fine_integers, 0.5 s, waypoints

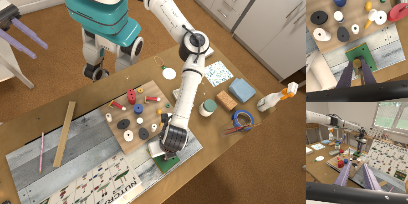R 427 44 337, 6 91 -40, 100 -6 0, 40. L 490 575 85, 0 0 -100, -71 71 0, 29. Base. Camera 635 518 801, -43 -9 -90, -43 90 11
42666,4375,33666,-15637,-14638,-10172,4021,48957,57466,8523,-11974,29019,31,2868,0,0,0

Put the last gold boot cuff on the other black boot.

42675,4385,33648,-15641,-14635,-10165,4021,48642,57102,8909,-11968,29025,42,4368,-10,-1,3
